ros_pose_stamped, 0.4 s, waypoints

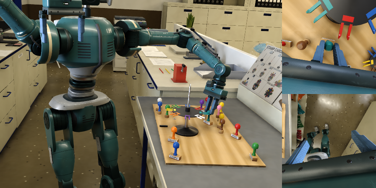R 389 -269 479, 0 0 -100, 0 -100 0, 110. L 398 480 100, -2 -26 -97, -100 6 0, 23. Base. Camera 1334 -678 621, -75 58 -30, 60 80 5
right_pose: {position: {x: 0.3885, y: -0.2692, z: 0.4792}, orientation: {x: -1.000, y: 0.000, z: 0.000, w: 0.000}}
right_gripper: {position: 0.1100}
left_pose: {position: {x: 0.3976, y: 0.4800, z: 0.0997}, orientation: {x: 0.678, y: -0.723, z: 0.089, w: 0.096}}
left_gripper: {position: 0.0229}
base: {forward: 0.0000, left: 0.0000, turn_left: 0.000}

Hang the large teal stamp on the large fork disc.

right_pose: {position: {x: 0.3884, y: -0.2691, z: 0.4797}, orientation: {x: -1.000, y: 0.000, z: 0.000, w: 0.000}}
left_pose: {position: {x: 0.4404, y: 0.4632, z: 0.1300}, orientation: {x: 0.477, y: -0.869, z: 0.063, w: 0.115}}
left_gripper: {position: 0.0012}
base: {forward: -0.0001, left: 0.0000, turn_left: 0.000}
